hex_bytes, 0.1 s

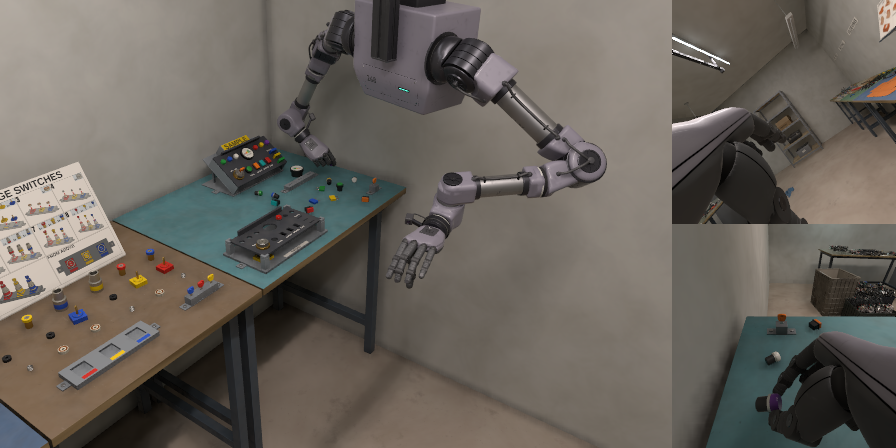R -13 931 2110, 42 85 32, 56 4 -83, 5, tips 14 32 124, 22 60 125, 5 45 63, -12 43 56, -28 40 50. L 153 754 1091, -33 77 -55, 39 64 66, 96, tips 15 12 123, 26 -105 124, 5 -106 125, -16 -106 122, -40 -102 103. Base. Camera 981, 1 49 87, 100 -1 0

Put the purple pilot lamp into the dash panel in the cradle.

7377E276282675B74AFFF8127FD7FD800800800800800800800800800800800800800800800800800800000800800800800800800800800800800800800800800800800800800
